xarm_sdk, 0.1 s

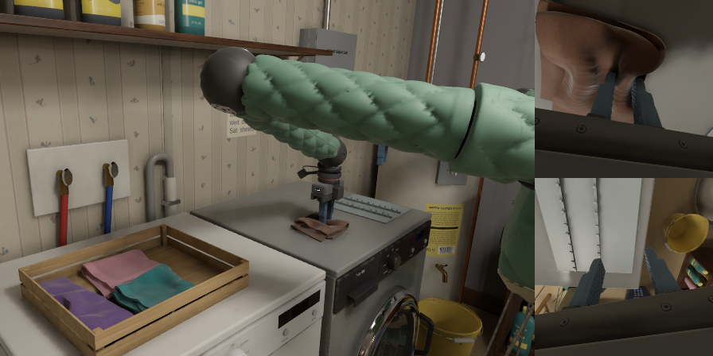R 652 -357 161, 0 0 -100, 27 -96 0, 51. L 651 -19 24, 1 0 -100, 4 -100 0, 22. Base. Camera 36 944 449, 64 -72 -26, -74 -67 4
right.set_servo_cartesian([652.4, -356.6, 161.3, -179.8, -0.2, 15.7])
right.set_gripper_position(391)
left.set_servo_cartesian([651.0, -19.4, 23.7, -179.8, -0.4, 2.5])
left.set_gripper_position(169)
base.move(0.0, 0.0, 0.0)

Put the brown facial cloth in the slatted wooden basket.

right.set_servo_cartesian([652.5, -356.5, 161.2, -179.8, -0.2, 15.7])
left.set_servo_cartesian([650.3, -16.2, 21.3, -179.9, -0.4, 2.5])
left.set_gripper_position(146)
